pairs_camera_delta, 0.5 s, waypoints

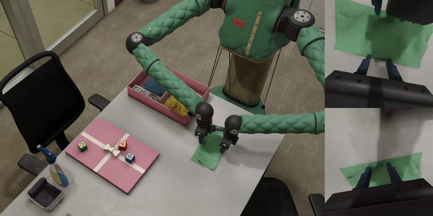R 208 152 1822, 7 64 76, 47 -69 55, 45. L 309 196 1790, -8 58 81, 47 -69 55, 45. Base. Camera 2324, 1 -61 -79

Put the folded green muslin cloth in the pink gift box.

R: position x=+0 y=+13 z=+15 rotation rx=+0.2 ry=+0.1 rz=-0.5 | L: position x=+4 y=+12 z=+13 rotation rx=+0.1 ry=-0.6 rz=-0.8 | base forward=+0 left=+0 turn_left=+0.0
